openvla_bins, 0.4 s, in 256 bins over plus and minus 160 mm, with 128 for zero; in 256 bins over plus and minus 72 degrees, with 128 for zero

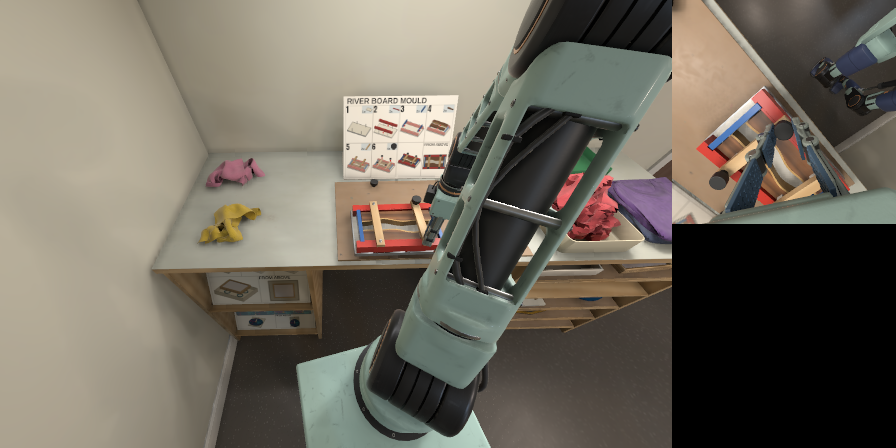R 270 31 722, 0 64 77, -39 71 -59, 29. Base. Camera 670, 0 -64 -77

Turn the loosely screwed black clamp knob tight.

128 129 128 128 183 195 36 128 128 128
